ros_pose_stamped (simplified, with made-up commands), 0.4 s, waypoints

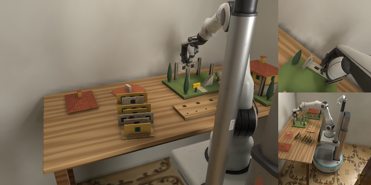R 718 -196 120, 9 0 -100, 99 7 9, 0, tips 21 56 176, 34 78 177, 9 78 177, -15 61 80, -31 58 74. Base. Camera -460 531 621, 84 -29 -46, -34 -94 -3
pose: {position: {x: 0.7183, y: -0.1961, z: 0.1196}, orientation: {x: 0.681, y: 0.731, z: 0.031, w: 0.035}}
gripper: {position: 0.0002}
thumb: {thumb_x: 0.0211, thumb_y: 0.0563, thumb_z: 0.1764}
index: {index_x: 0.0337, index_y: 0.0777, index_z: 0.1774}
middle: {middle_x: 0.0087, middle_y: 0.0778, middle_z: 0.1774}
ring: {ring_x: -0.0147, ring_y: 0.0614, ring_z: 0.0797}
little: {little_x: -0.0310, little_y: 0.0578, little_z: 0.0740}
base: {forward: 0.0000, left: 0.0000, turn_left: 0.000}

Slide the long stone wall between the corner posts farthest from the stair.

pose: {position: {x: 0.7176, y: -0.1960, z: 0.0833}, orientation: {x: 0.681, y: 0.730, z: 0.031, w: 0.036}}
gripper: {position: 0.0000}
thumb: {thumb_x: 0.0223, thumb_y: 0.0711, thumb_z: 0.1709}
index: {index_x: 0.0324, index_y: 0.0716, index_z: 0.1751}
middle: {middle_x: 0.0083, middle_y: 0.0714, middle_z: 0.1739}
ring: {ring_x: -0.0150, ring_y: 0.0617, ring_z: 0.0788}
little: {little_x: -0.0301, little_y: 0.0577, little_z: 0.0748}
base: {forward: -0.0002, left: -0.0001, turn_left: 0.000}
